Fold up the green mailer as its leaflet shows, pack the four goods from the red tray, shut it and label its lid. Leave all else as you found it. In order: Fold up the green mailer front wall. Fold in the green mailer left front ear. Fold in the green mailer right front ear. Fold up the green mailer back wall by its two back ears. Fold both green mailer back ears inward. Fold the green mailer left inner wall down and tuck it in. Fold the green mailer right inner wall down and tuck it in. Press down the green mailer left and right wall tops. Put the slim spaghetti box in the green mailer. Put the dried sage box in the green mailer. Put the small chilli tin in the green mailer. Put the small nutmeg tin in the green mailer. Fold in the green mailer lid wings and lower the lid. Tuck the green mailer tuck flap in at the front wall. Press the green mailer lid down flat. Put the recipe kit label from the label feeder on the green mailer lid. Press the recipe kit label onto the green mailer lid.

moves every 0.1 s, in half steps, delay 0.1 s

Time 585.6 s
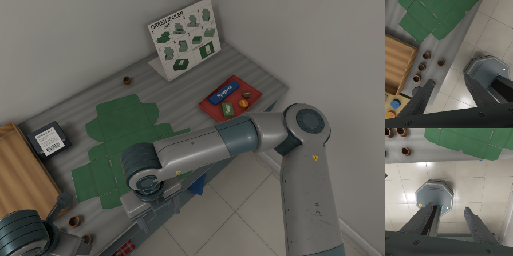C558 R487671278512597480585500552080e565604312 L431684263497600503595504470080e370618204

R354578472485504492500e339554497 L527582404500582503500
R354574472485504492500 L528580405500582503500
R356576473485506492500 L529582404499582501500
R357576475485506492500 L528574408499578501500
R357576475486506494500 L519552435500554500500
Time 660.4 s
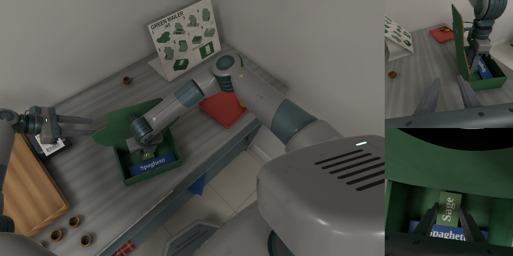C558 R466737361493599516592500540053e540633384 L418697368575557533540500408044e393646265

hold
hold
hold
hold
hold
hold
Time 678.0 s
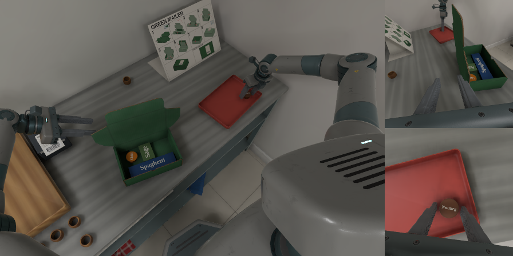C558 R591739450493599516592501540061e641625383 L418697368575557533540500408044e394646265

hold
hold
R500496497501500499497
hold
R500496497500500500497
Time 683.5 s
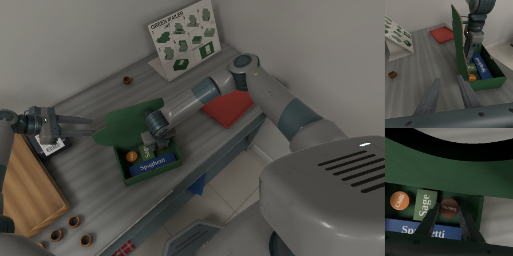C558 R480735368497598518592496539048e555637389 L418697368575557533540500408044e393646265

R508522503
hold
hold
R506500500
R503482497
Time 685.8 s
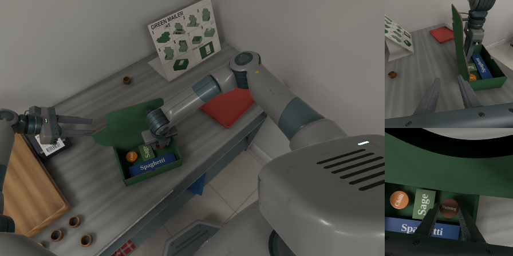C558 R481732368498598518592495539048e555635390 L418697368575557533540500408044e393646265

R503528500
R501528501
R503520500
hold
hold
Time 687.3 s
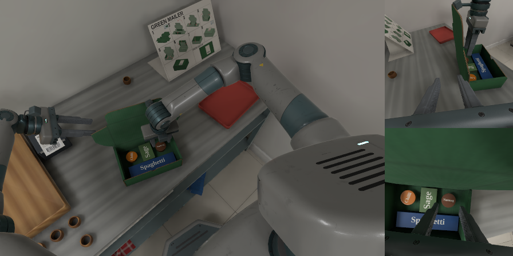C558 R483718365498599516595497531054e557627392 L418697368575557533540500408044e393646265

R577436523472578511500
R586454528471582513500
R592464531471582513500
R593468532471582513500
R590468538472580514500e653500494
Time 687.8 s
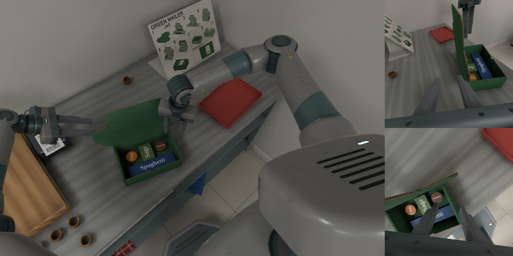C558 R498704370493600499597507476054e583624397 L418697368575557533540500408044e394646265

R585466544472580514500e648496486
R565466557472580514500e629494482
R540466572471580513500
R504468588474574513500
R471472590477564510500
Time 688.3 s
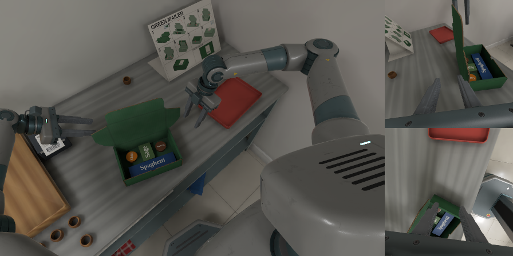C558 R513697380478597487565505424054e613623395 L418697368575557533540500408044e394646265

R438482553485542508500
R416490508493522504500
R403496469
R399496456
R399498453e395504511
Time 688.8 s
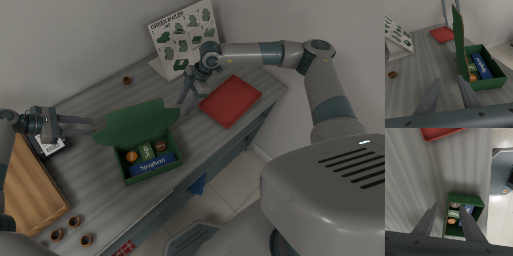C558 R501694390469594484539497408054e607624396 L418697368575557533540500408044e394646265

R406498455e399502507
R435498469e428502503
R467498484e459498502
Re484500501
hold
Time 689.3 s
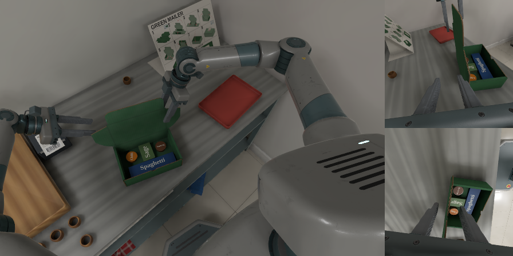C558 R484694382470594485539498408054e590624397 L418697368575557533540500408044e394646265

hold
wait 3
R500498497
hold
hold
R500500500500500500460 L510498496499502499500
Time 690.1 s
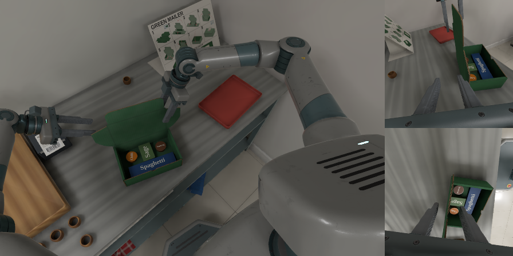C558 R484694382469594485539498408054e590624397 L418697368575557533540500408044e393646265

R501500501500500500460 L516500494496502498500
R501500501500500500460 L517500492
L515498489
L511496482
L513496475
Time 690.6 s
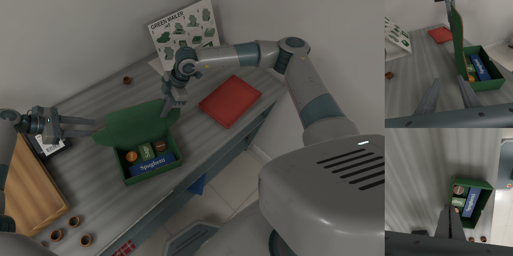C558 R483694382469594485539498408003e589624397 L420698367576557531539498408044e393647265

L520498466
L529498458
L542498457e487502453
L553496460e488500460
L565496477e494502476
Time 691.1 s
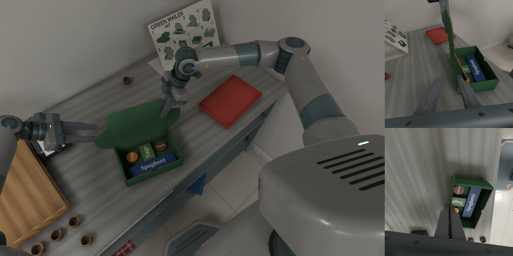C558 R484694382469594484541498409003e589624397 L424697360575558531540498408043e391647256

L571496493e502508496
L570498510e508512512
L565498519e510508526
L557498527501506499500
L548496532501512499500
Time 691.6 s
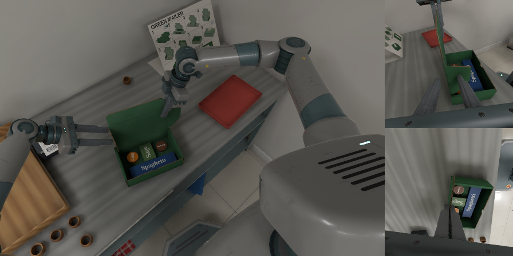C558 R484694382469594484540498408003e590624397 L435697358576558531539498408044e390648253

L534496526
L519498515
L508498503500502500500
hold
L503498500
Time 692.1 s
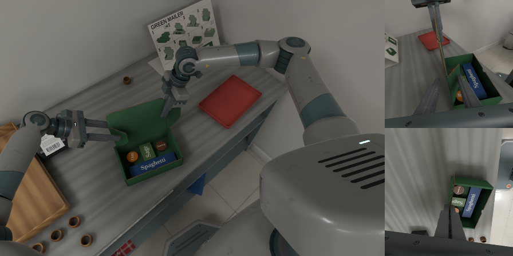C558 R484694383469594484540498408003e590624397 L442697363577557527534498406044e392649260

hold
hold
L503498500500500500460
L503498500500500500460
L503498500500500500460
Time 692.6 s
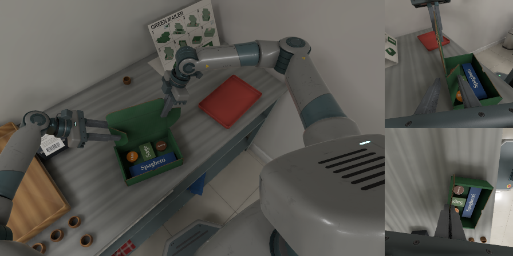C558 R484694383469594485539498408003e590624397 L443697363578557526533498406027e393649260

L501498499500500500486
hold
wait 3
R501498499500500500540
R501498499500500500540
R501498499500500500540
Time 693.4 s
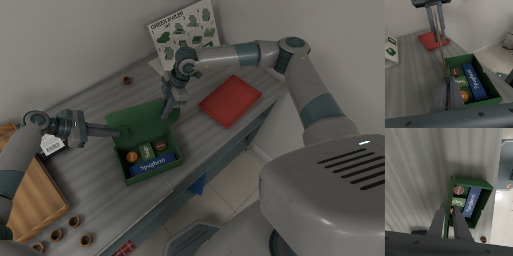C558 R484694382469594485540498408020e589624397 L442697363578557526534498406007e393649260

R501498499500500500540
R503498497500500500531
hold
hold
R501498499
R520502495501500501500
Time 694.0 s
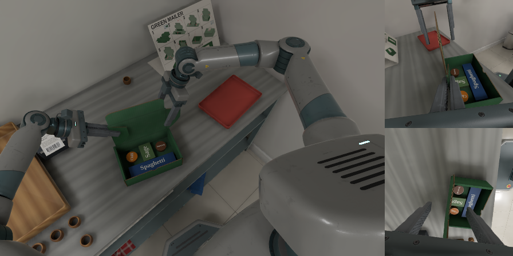C558 R484694382469594485540498408090e589624397 L442697363578557526534498406007e393649260

R557508492504498502500
R593510487
R613506485
R601502474
R572500460
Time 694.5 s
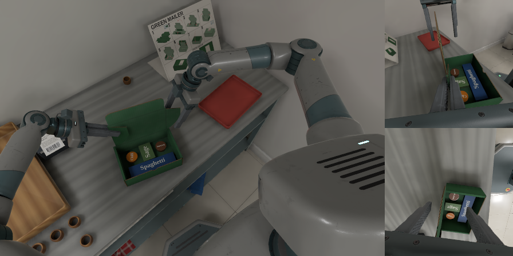C558 R496696381469594486541500409090e602625396 L443697363578557526534498406007e393649260

R536498444
R511498437
R492498437
R476498441500498500500
R466498447e451500509
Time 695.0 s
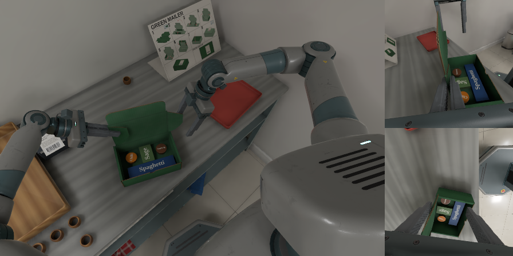C558 R505696371469594487540500408090e609626395 L443697363578557525532498405007e393649261

R457498458
R465502464 L507498493508498503500
R484510464 L512500481523498511500
R502518460 L517502468539498516500
R512522457 L522504462544498519500
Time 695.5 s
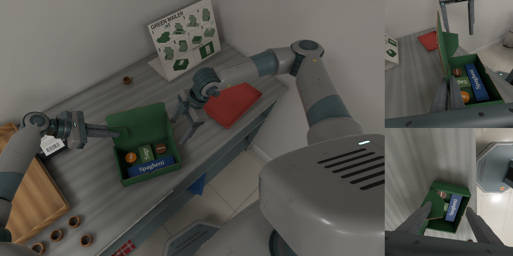C558 R499697363469594487540500408090e601626396 L443697362577557528533503406007e392649258

R514526458 L522508459546498521500
R514530461 L522512462547500522500e489514413
R512534465 L520516463547500522500
R510536469 L520520463547500522500
R512538471 L520522463547500522500
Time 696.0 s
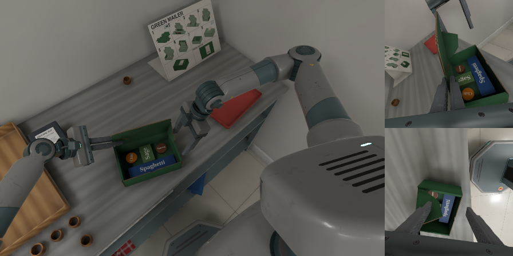C558 R502703355469594487540500409090e601631395 L446699354569555548531538413007e389653238

R510540472 L519526464547500522500
R516514475501500499500 L517524468543500521500
R530460476507500493500e490472507 L514522477534500518500
R534410467512500489500e471434515 L511518482526500514500
R528384448515500487500 L511518485521500511500
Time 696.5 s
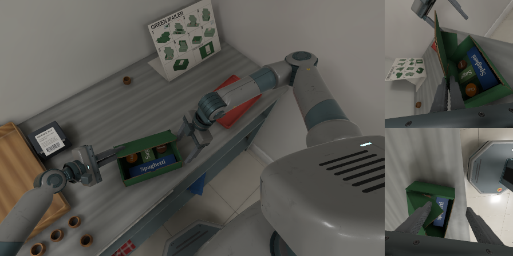C558 R505707349470595488540501408090e601635395 L449704348561546565523568431007e391658222

R502392431515500484500 L509518486521500511500
R468412419515500484500 L509518486521500511500
R431446420515502484500e301448490 L508516488515502508500
R402484427515502484500e288468470 L505510490510502505500e506510492
R385510434514502485500e293486452 L503506495e501502501
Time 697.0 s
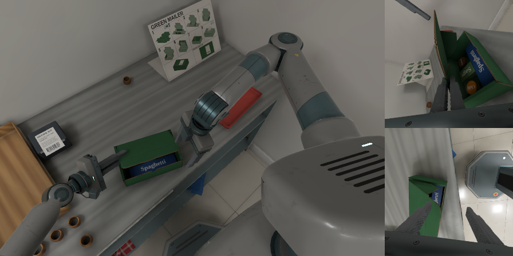C558 R503687336480598499540507409090e577620397 L450707345557539572518580443007e394663215

R376524439514502485500 Le500498503
R374528441515500487500
R373528442515500487500
R398522452512500489500
R438512470
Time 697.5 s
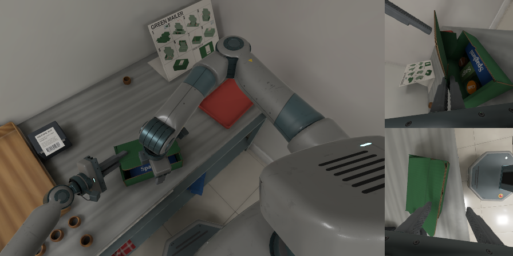C558 R480691324491599508540511409090e535618383 L451707345557538573517581444007e394663215

hold
hold
hold
hold
R501520486500504500500 L503502497
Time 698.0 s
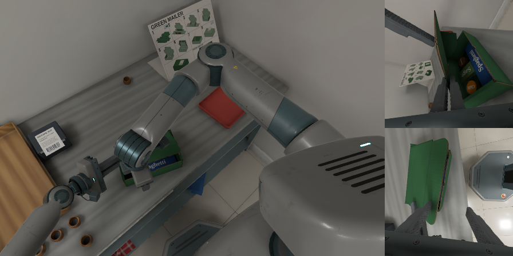C558 R469693319494599513541514410090e526618377 L451707345558538573517581444007e394663215

R504540475500508500500 L503504497500500503500
R507554469
R507558472
R508560482
R505560493 L501492501500498497500
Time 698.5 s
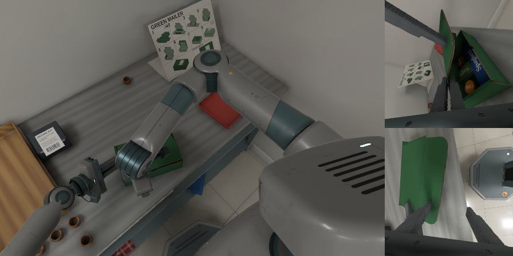C558 R469700315495599514537515408091e523624374 L451709344557539572515582444007e394663215

R501556507
R496552520497500500500
R490546533501500501500
R486540539507500502500 L503490503502498496500
R488536535 L504494499506498497500
